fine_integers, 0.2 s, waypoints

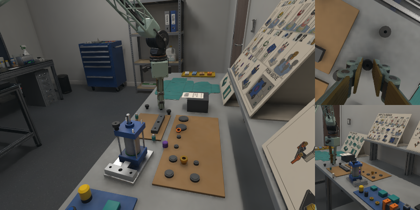R 786 539 839, 1 0 -100, 0 100 0, 24. Camera 707 -368 1248, 6 91 -42, 99 -9 -5
78577,53912,83946,51,31365,30,2382

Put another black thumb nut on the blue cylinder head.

78580,53915,85008,53,31358,33,1409
